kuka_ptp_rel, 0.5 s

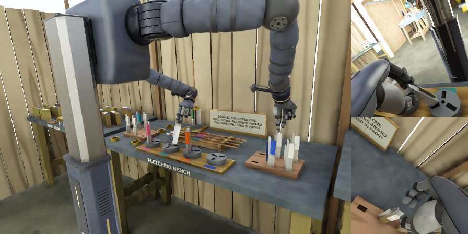R joints 90 68 -131 89 52 -16 52, 536 -438 930, 0 0 -100, 100 7 0, 22, tips 15 28 124, 23 65 125, 6 65 125, -10 40 66, -21 39 60. L joints 61 6 -95 41 129 -99 -112, 407 23 915, -46 -6 -89, 74 53 -42, 6, tips 15 -37 124, 23 -58 125, 7 -57 125, -10 -43 56, -22 -42 51. Torso joints 843. Base. Camera -421 -744 1221, 70 67 -24, 68 -73 -6

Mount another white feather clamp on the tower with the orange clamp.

R: PTP_REL {A1 -13.01, A2 -2.58, A3 9.59, A4 -5.37, A5 -8.92, A6 1.65, A7 6.23}
R: GRIP(11.8)
R: SET_thumb({thumb_x -0.1, thumb_y 5.5, thumb_z -0.1})
R: SET_index({index_x 0.0, index_y -5.5, index_z 0.0})
R: SET_middle({middle_x 0.0, middle_y -5.0, middle_z 0.0})
L: PTP_REL {A1 -1.27, A2 -1.64, A3 0.51, A4 -5.35, A5 0.67, A6 -1.69, A7 -3.31}
L: GRIP(0.0)
